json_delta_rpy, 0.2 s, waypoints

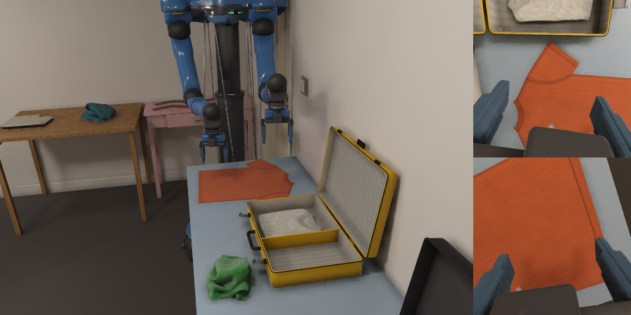R 531 26 149, 0 0 -100, 0 -100 0, 94. L 648 310 293, 10 1 -99, 12 -99 0, 94. Base. Camera 2055 364 831, -91 -14 -40, -14 99 -4

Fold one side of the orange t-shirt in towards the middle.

{"right": {"position": {"x": 4.1, "y": -1.4, "z": 1.6}, "rotation": {"roll": 0.0, "pitch": 0.0, "yaw": 4.0}, "grip": 0.94}, "left": {"position": {"x": 0.4, "y": 1.1, "z": -4.4}, "rotation": {"roll": 0.0, "pitch": 0.0, "yaw": -3.0}, "grip": 0.94}, "base": {"forward": 0.0, "left": -0.1, "turn_left": 0.0}}
